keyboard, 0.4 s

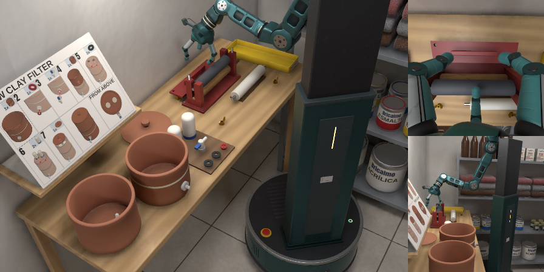R -83 1088 1656, -22 96 16, 88 13 45, 89, tips 0 -53 153, 46 26 153, -45 26 153. Base. Camera 2021, -4 68 73, 100 6 0

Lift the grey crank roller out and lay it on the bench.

> d42 r10 s22 i8 j11
